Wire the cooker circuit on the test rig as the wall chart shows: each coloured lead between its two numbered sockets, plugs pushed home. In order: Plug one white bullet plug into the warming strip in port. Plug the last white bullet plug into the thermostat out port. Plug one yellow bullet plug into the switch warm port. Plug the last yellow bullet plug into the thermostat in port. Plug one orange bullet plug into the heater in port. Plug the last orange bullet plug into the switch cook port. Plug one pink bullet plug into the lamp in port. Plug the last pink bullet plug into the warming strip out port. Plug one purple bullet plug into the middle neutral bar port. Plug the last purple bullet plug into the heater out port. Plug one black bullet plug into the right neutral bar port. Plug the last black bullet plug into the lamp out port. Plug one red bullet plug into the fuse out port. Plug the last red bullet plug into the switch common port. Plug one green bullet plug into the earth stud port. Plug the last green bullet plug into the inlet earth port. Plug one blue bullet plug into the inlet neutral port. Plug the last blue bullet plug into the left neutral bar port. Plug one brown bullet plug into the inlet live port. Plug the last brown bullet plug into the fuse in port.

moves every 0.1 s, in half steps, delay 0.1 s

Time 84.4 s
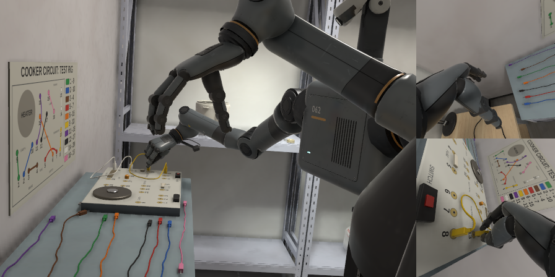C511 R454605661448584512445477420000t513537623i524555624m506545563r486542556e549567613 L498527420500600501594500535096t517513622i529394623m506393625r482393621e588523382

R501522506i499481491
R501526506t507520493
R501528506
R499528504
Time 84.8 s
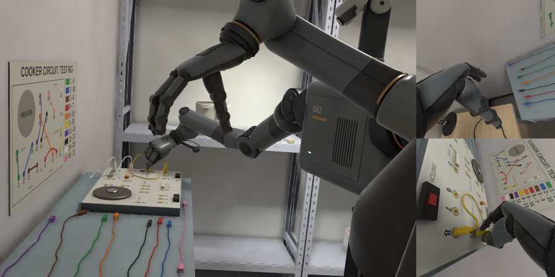C511 R454606662447584512445477420000t512537623i524555624m506545563r486542556e548567613 L498528420499600501594500535096t517513622i529394623m506393625r482393621e588523382

R499530504
R499530506
R499524506
hold
R499518504
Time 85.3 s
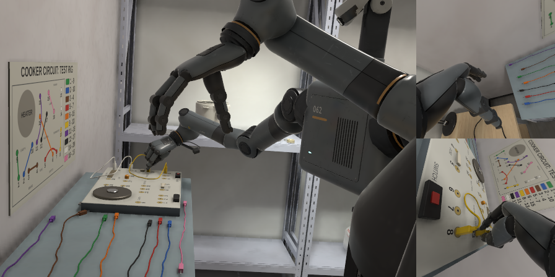C511 R454607662447584512445477420000t512538622i524555625m506545563r486542556e548567613 L499528420499600501594500535096t517513622i529394623m506393625r482393621e588523382

R499512504
R500506502
R500502502t509518493
R500500502
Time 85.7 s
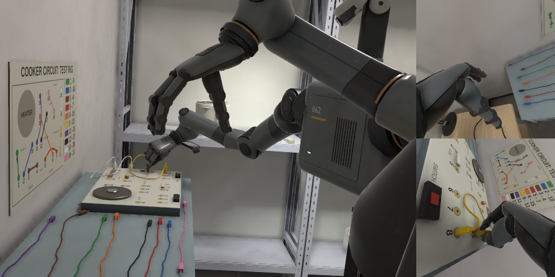C511 R454607661448584512445477420000t512538623i524555625m506545563r486542556e548567613 L498528420500600501594500535096t517513622i529394623m506393625r482393621e588523382

hold
R500502502
hold
Rt507515495i499484493
Rt502505499i499495498
Rt500499500i500501500
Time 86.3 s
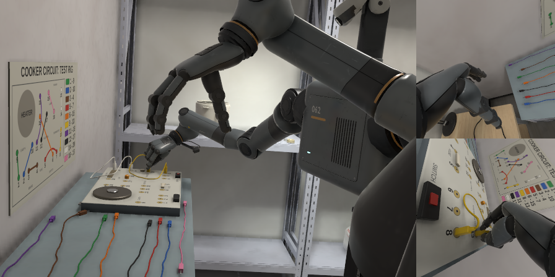C511 R454607662448585512445477420000t513537623i524556625m506545563r486542556e549567613 L498527420500600501594500535096t517513622i529394623m506393625r482393621e588523382

Rt500499500i500501500
Rt500498500i500501500
Rt500498500i500501500
Rt501495500i500504500m500499502r500499502
Rt503496500i501504499m500499505r500499505
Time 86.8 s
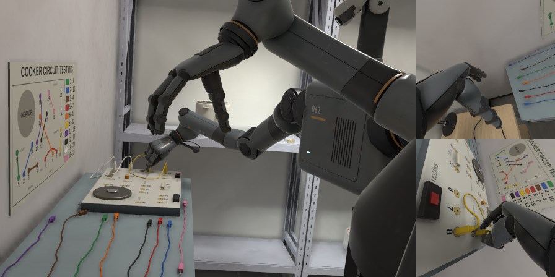C511 R454607662448585512445478420001t512535623i525559625m506545563r486542556e549567613 L498528421500600501594500535096t517513622i529394623m506393625r482393621e588523382

Rm500500506r500498506
Rt503499500i500501500m500500506r500498506
Rm500500506r500499505
Rr500500504
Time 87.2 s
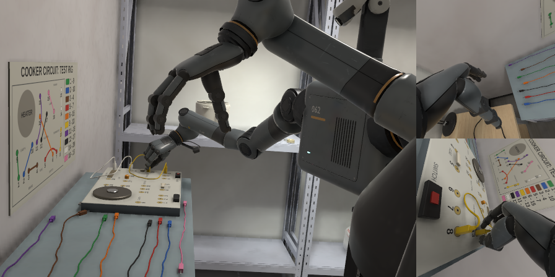C511 R454607662448585512444478420006t515531623i525563624m506544570r487540562e549567613 L498527421500600501594500535096t517513622i529394623m506393625r482393621e588523382

R500496500m500500503
R502476498t500499501
R505454491
R506438469503506494500
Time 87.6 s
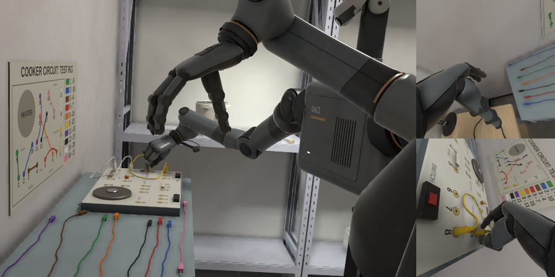C511 R454605662448585513445478420006t516530623i525562625m506544575r487540566e549567613 L498528421500600501594500535096t517513622i529394623m506393625r482393621e588523382

R502430443509514489500
R494440414512522482500
R489456392511528478500
R486470379511528478500e517530477
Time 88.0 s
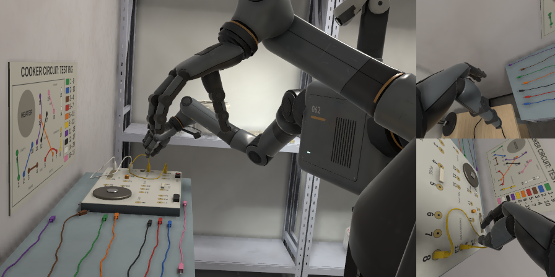C511 R455592651457588522435487425007t516530624i525562625m506544575r487540566e558573612 L498527421500600501594500535096t517513622i529394623m506393625r482393621e588523382

R483482377509528481500e501526476
R481490377508530485500
R483494377506530487500
R485496377505530491500
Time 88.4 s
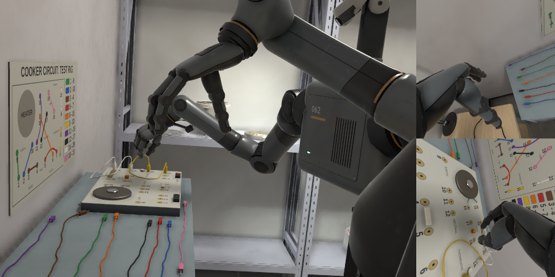C511 R452587625477590537420503441007t516530624i525562625m506544575r487540566e559579607 L498528421500600501594500535096t517513622i529394623m506393625r482393621e588523382

R485500375504532497500
R485504377505532503500
R488506379507530507500
R488510379510530513500
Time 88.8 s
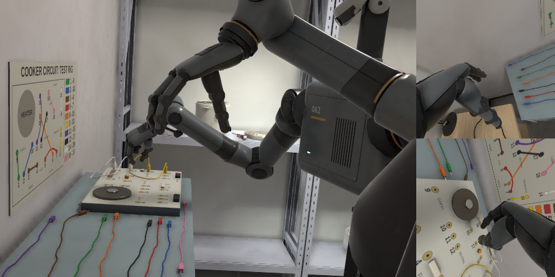C511 R450587598489589544408508461007t516530624i525562625m506544575r487540566e553583600 L498528421500600501594500535096t517513622i529394623m506393625r482393621e588523382

R488514381513530518500
R488520383515528522500
R491528386519528522500
R490540394521530523500
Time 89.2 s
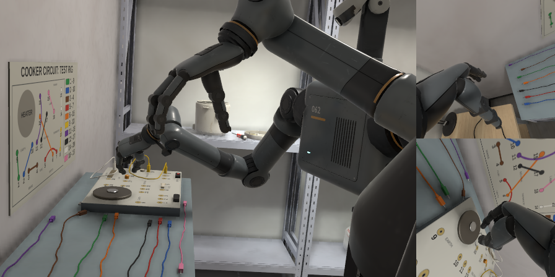C511 R448590572489583554401498483007t516530624i525562625m506544575r487540566e547588589 L498527421500600501594500535096t517513622i529394623m506393625r482393621e588523382

R489552403523528523500
R492564424523524521500
R495568450521520517500
R497564476514512510500
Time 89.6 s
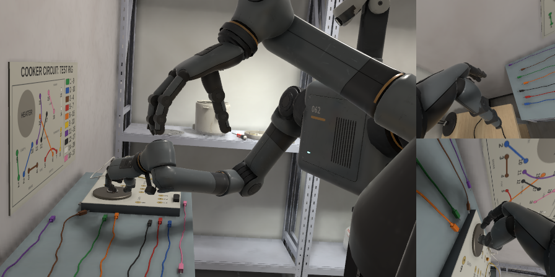C511 R446600552489571569402483503007t516530624i525562625m506544575r487540566e541591575 L498528420500600501594500535096t517513622i529394623m506393625r482393621e588523382

R497550494
R501530504
hold
hold
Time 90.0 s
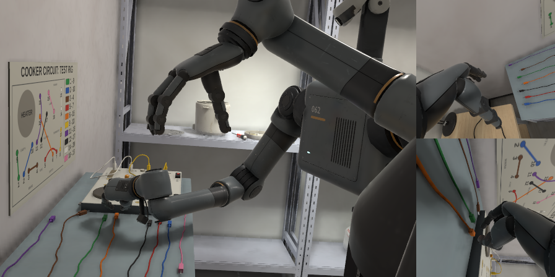C511 R446610549490567574403478507007t516530624i525562625m506544575r487540566e541592572 L498528421500600501594500535096t517513622i529394623m506393625r482393621e588523382

R500500500
hold
hold
R500508500
R502518500
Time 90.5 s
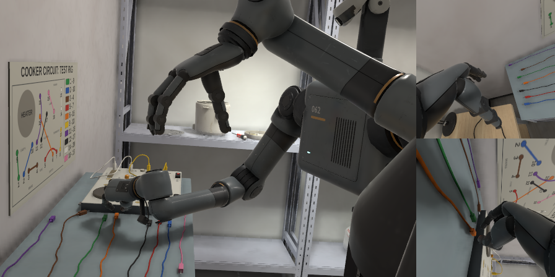C511 R446611549490567574403478507007t516530624i525562625m506544575r487540566e541592572 L498528421500600501594500535096t517513622i529394623m506393625r482393621e588523382

R502522500
R502520498
R502516498
R500512500
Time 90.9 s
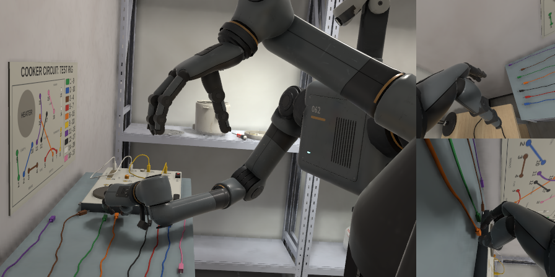C511 R446615549490567574403478507007t516530624i525562625m506544575r487540566e542592571 L498528421500600501594500535096t517513622i529394623m506393625r482393621e588523382

R500506500
hold
Rt501500500
hold
R500502502t502504500i500498500
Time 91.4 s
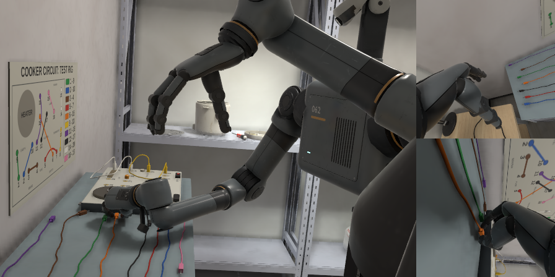C511 R446616549490567574403478507006t516530624i525562625m506544575r487540566e542592571 L498528421500600501594500535096t517513622i529394623m506393625r482393621e588523382

R500504502t501506500i499496500
Rt501506500i500495500
R498504500t501506500i500495500
Rt501506500i500494500
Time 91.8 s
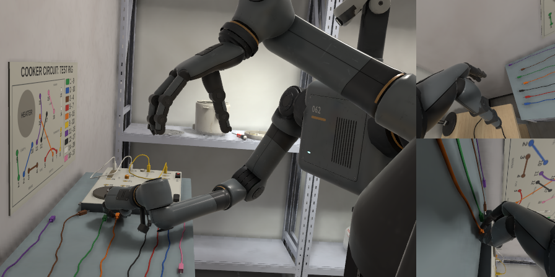C511 R446616549490567574403478507000t516535624i525559625m506544575r487540566e542592571 L498527421500600501594500535096t517513622i529394623m506393625r482393621e588523382

Rt501506498i500495498
R500506502t502514494i499487494m500500497r500500498
R500506502t503522490i498478489r500500497
Rt504521491i498477489m500500497r500500497
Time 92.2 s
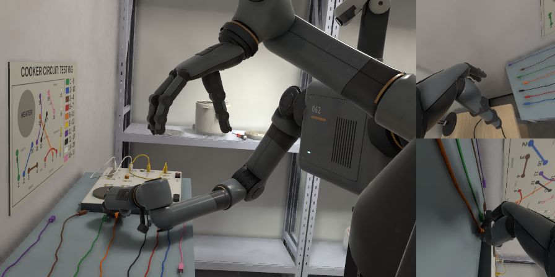C511 R446616549489567574403477507000t515538623i525559625m506544573r487540565e542592571 L498527421500600501594500535096t517513622i529394623m506393625r482393621e588523382

Ri498477489m500500497r500500497
Rm500500497r500500497
R502500502m500500497r500500497
R500480502m500500497r500500497
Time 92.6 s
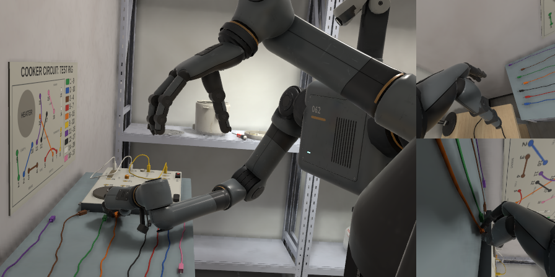C511 R446616549489567574403477507000t514540622i524558625m506544569r487540561e542592571 L498528421500600501594500535096t517513622i529394623m506393625r482393621e588523382

R499456504496500501500t507519493i498476489m500500497
R498438512480496501500t507513496i499483493m500500497r500501498
R499432524464492499500t507507498i499489496m500500497r500501498
R497440539453492498500t507509497i499488495
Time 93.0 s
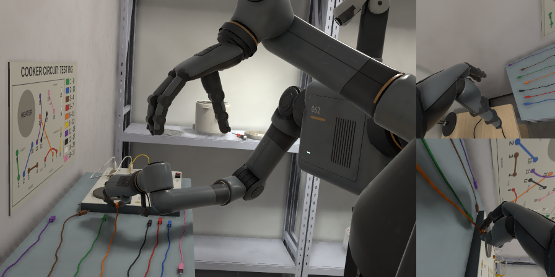C511 R446607551488574566403479507000t514538623i524557625m506544565r487541558e542592573 L498528420500600501594500535096t517513622i529394623m506393625r482393621e588523382

R495452551447494495500t506513496i499486495m500501498r500501499e520500528
R492464562444498491500t505517494i499484493e513498522
R491470568446500487500t504519493i498482492r500502499
R490476574447502485500t504521492i498480491
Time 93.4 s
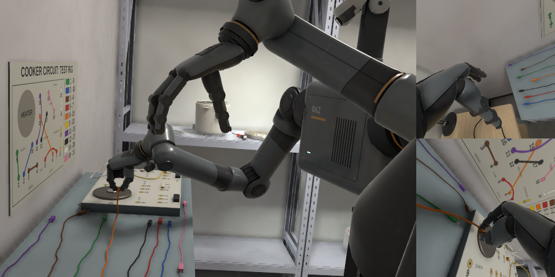C511 R444598561491594532401487510000t516537623i524557625m506545563r487542557e546592578 L498527421500600501594500535096t517513622i529394623m506393625r482393621e588523382

R491482580449504485500t505523491i498478490
R490484590450508487500t506523491i498478489
R489488598450510489500t507522491
R490492604451512493500t508522491
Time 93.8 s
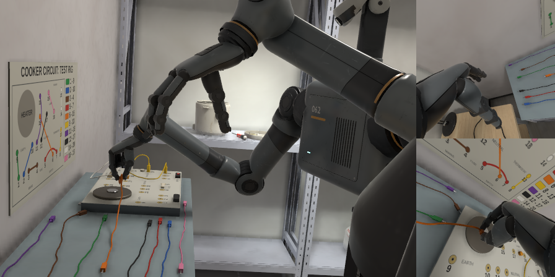C511 R442594578503600494401503516000t513538623i524556625m506545563r486543556e543590580 L498528421500600501594500535096t517513622i529394623m506393625r482393621e588523382

R490494604451512499500t508519493i498481491
R492500602450512503500t508517494i498484493
R495506598450510505500t508515495i499486494
R495518585452508504500t507512496i499488495
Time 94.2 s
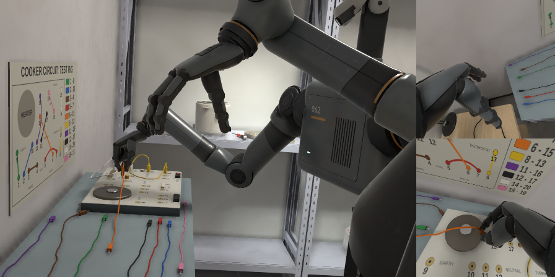C511 R440594599503591458403512521000t514538623i524557625m506545563r486543556e538586584 L498528421500600501594500535096t517513622i529394623m506393625r482393621e588523382

R496528571454506504500t507515495i499485494
R496536543468504502500t506517494i499483492
R498536518486502502500t505519493i498480491
R501524504t505522491i498478489
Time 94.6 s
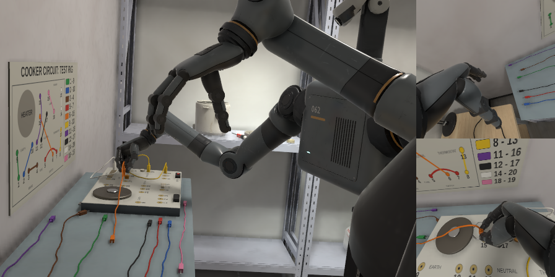C511 R438600611500575434403517519000t516537623i524557625m506545563r486543556e533580589 L498527421500600501594500535096t517513622i529394623m506393625r482393621e588523382

Rt506520492i499481491
R500502500t506513496i499487495
Rt506510497i499490496
hold
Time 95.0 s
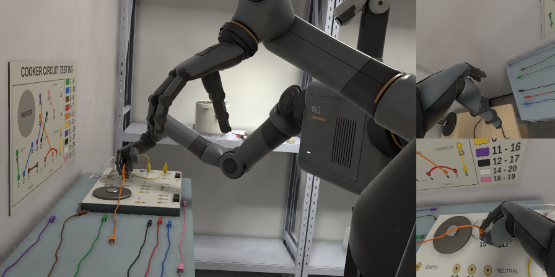C511 R439602611499575433403516520000t516537623i524557625m506545563r486543556e534580589 L498528421500600501594500535096t517513622i529394623m506393625r482393621e588523382

hold
Rt503510497
hold
hold
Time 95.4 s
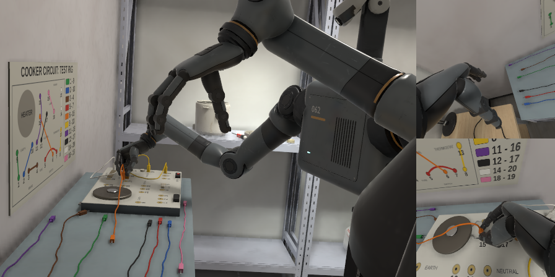C511 R438602611499575434403516520000t517537624i524558625m506545563r486543556e533580589 L498528421500600501594500535096t517513622i529394623m506393625r482393621e588523382

R502502498
R504506497502500502500
R502508498
R500508500
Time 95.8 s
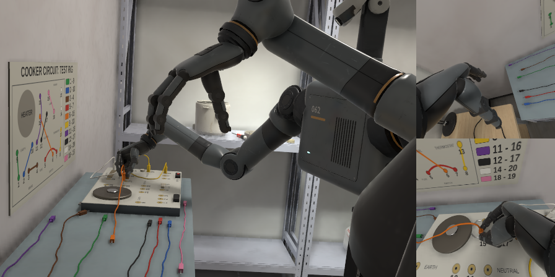C511 R439603611498575434403515520000t517537624i524558625m506545563r486543556e534581588 L498528421500600501594500535096t517513622i529394623m506393625r482393621e588523382

R500508500
R502508500
R502506500
hold
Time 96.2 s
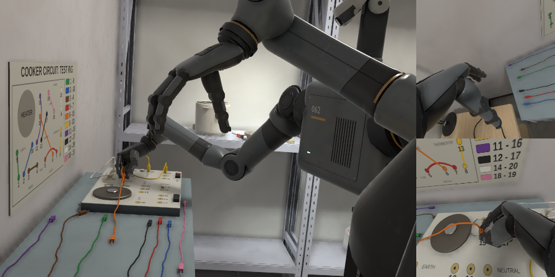C511 R439605611498575434403515520000t517537624i524558625m506545563r486543556e535581588 L498528421500600501594500535096t517513622i529394623m506393625r482393621e588523382

R500502500
hold
Rt503512496i499488495
R500504500500500498500t503513496i499487495
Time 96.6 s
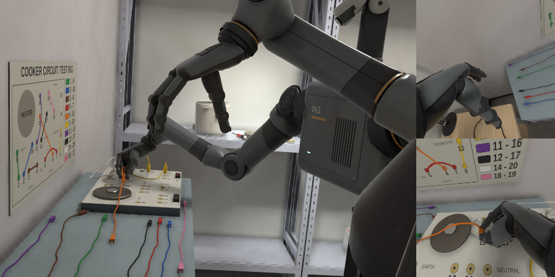C511 R439605611498575434403515520000t517537624i524558625m506545563r486543556e535581588 L498528421500600501594500535096t517513622i529394623m506393625r482393621e588523382

R498506500499500496500
R498512498t503514495i499486494
R500516498t503517494i498483493
R502518498t503520492i498481491
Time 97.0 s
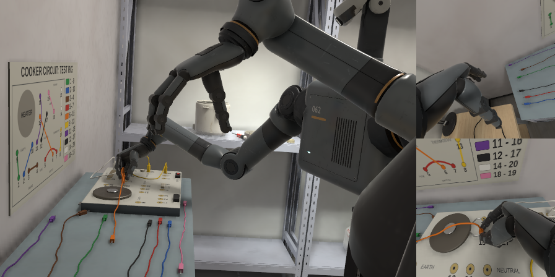C511 R439606611499575434403517520000t517537623i524557624m506545563r486543556e534581588 L498527421500600501594500535096t517513622i529394623m506393625r482393621e588523382

R500518498t504522491i498478490
R499520496t505525489i498476488
R499522496t506527488i498474486
R499526496
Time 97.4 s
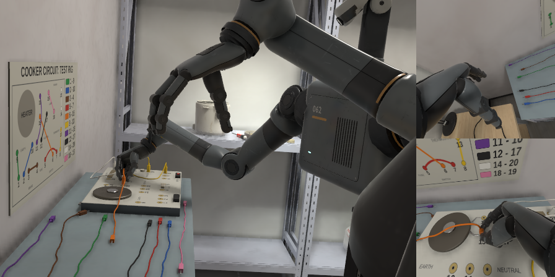C511 R439607611499575434403516520000t515538623i524557624m506545563r486543556e534581588 L499527420499600501594500535096t517513622i529394623m506393625r482393621e588523382

R499526496
R499526496
R500522498
hold
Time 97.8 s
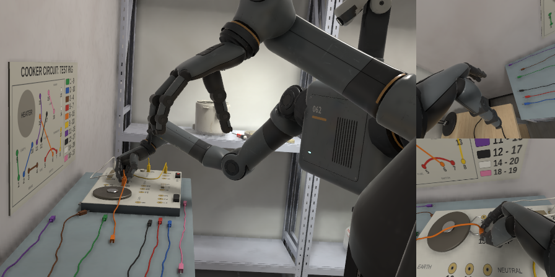C511 R439608611499575434403516520000t515538623i524557624m506545563r486543556e534581588 L498527420499600501594500535096t517513622i529394623m506393625r482393621e588523382

hold
R500518498
R500512498
R500506498
R500502500
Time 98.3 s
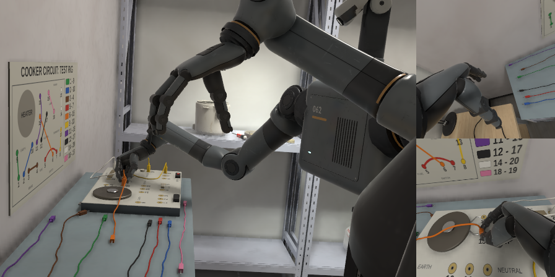C511 R439608611499575434403516520000t515538623i524557624m506545563r486543556e534581588 L498527420499600501594500535096t517513622i529394623m506393625r482393621e588523382

hold
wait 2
Rt504514495i499486494
Rt500499500i500499500
Ri500501500
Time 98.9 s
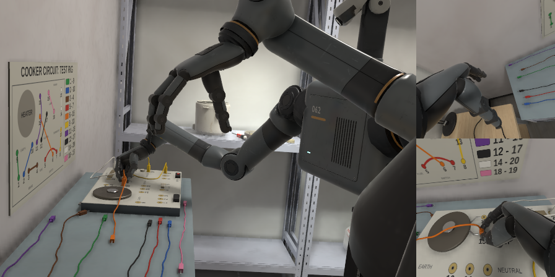C511 R439608611500575434403517520000t515538623i524557624m506545563r486543556e534581588 L498527421500600501594500535096t517513622i529394623m506393625r482393621e588523382

Rt500499500i500501500
Rt500499500i500502500
Rt500498500i500502500
Rt500497500i500503500
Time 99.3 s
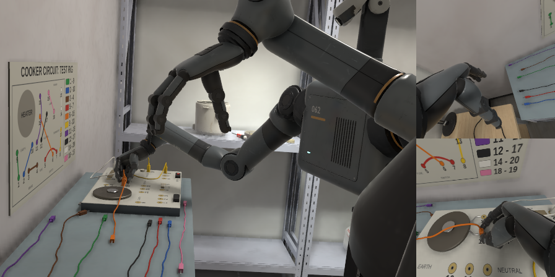C511 R439608611500575434403517520001t514535623i525560625m506545563r486543556e534581588 L498528421500600501594500535096t517513622i529394623m506393625r482393621e588523382

hold
Rt501497500i500501500m500499505r500498504
Rt502497500m500500506r500499505
Rm500500506r500499505
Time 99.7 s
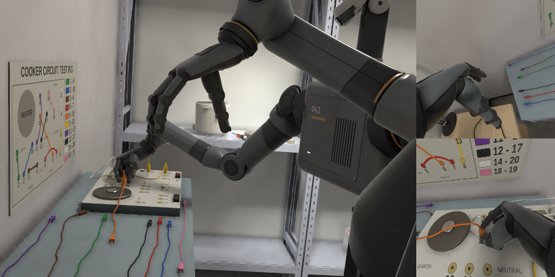C511 R439608611500575434403517520005t515532623i525562625m506545566r487542558e534581588 L498527421500600501594500535096t517513622i529394623m506393625r482393621e588523382

Rm500500506r500499505
R500486500m500499505r500499505
R499464504m500499504r500499504
R499444494
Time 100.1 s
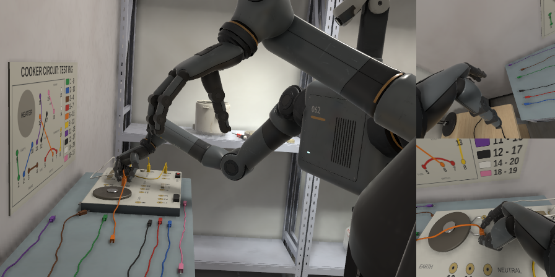C511 R439606611500575434403517520006t516530623i525562625m506544573r487541565e534581588 L498528421500600501594500535096t517513622i529394623m506393625r482393621e588523382

R504428471502500500500
R508434436504498499500
R509454402506498499500
R512478379506498499500
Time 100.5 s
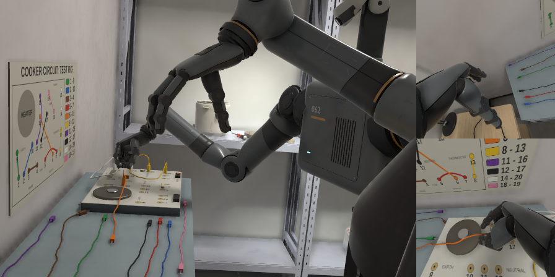C511 R440593602500577436403516520006t516530623i525562625m506544574r487540566e534582586 L498527421500600501594500535096t517513622i529394623m506393625r482393621e588523382

R513492373506498499500
R511502373504498499500
R511506373504498499500
R513512375506498499500
